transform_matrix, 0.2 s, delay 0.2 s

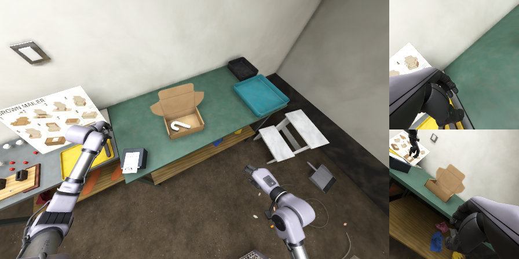R 358 -237 133, 28 20 -94, 77 54 35, 30, tips 15 25 124, 22 69 125, 5 69 125, -11 40 66, -27 38 60. L 487 551 119, 0 -1 -100, -88 -48 1, 35, tips 15 -22 125, 23 -72 126, 5 -72 125, -11 -40 66, -27 -38 60. Base. Head 8 62. Camera 224 9 803, 47 7 -88, 14 -99 0
right matrix: -0.574 0.769 0.283 0.358 0.819 0.538 0.199 -0.237 0.000 0.346 -0.938 0.133; gripper: 0.030; thumb: 0.015 0.025 0.124; index: 0.022 0.069 0.125; middle: 0.005 0.069 0.125; ring: -0.011 0.040 0.066; little: -0.027 0.038 0.060
left matrix: 0.476 -0.879 -0.003 0.487 -0.879 -0.476 -0.006 0.551 0.004 0.006 -1.000 0.119; gripper: 0.035; thumb: 0.015 -0.022 0.125; index: 0.023 -0.072 0.126; middle: 0.005 -0.072 0.125; ring: -0.011 -0.040 0.066; little: -0.027 -0.038 0.060
base: 0.000 0.000 0.000
head: 0.140 1.082

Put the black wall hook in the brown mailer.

right matrix: -0.573 0.769 0.284 0.359 0.820 0.538 0.197 -0.237 -0.001 0.345 -0.938 0.133; thumb: 0.015 0.024 0.124; ring: -0.011 0.040 0.065; little: -0.027 0.038 0.059
left matrix: 0.626 -0.780 0.001 0.456 -0.780 -0.626 0.000 0.657 0.000 -0.001 -1.000 0.124; thumb: 0.015 -0.021 0.125; ring: -0.012 -0.040 0.066; little: -0.027 -0.038 0.059
